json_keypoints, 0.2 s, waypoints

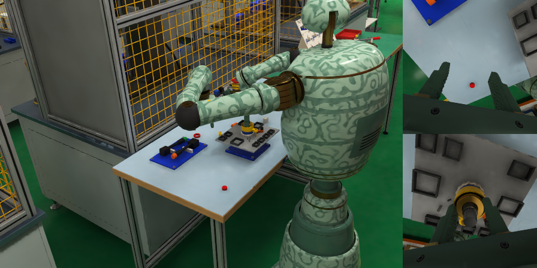R 364 95 143, 0 0 -100, 70 -72 0, 40. L 369 331 211, 1 1 -100, -48 -88 -1, 62. Base. Camera -819 1202 990, 71 -51 -49, -62 -78 -7
{"right": {"points": [363.5, 94.9, 262.6, 343.0, 116.7, 142.5, 384.9, 73.4, 142.6]}, "left": {"points": [368.0, 329.9, 331.1, 349.0, 294.9, 210.7, 388.5, 366.5, 211.5]}, "base": [0.0, 0.0, 0.000]}

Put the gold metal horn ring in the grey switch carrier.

{"right": {"points": [364.0, 95.0, 262.1, 337.8, 122.5, 142.0, 390.9, 67.8, 142.1]}, "left": {"points": [368.5, 329.9, 330.9, 349.6, 295.1, 210.5, 388.7, 366.3, 211.2]}, "base": [0.2, 0.3, 0.000]}
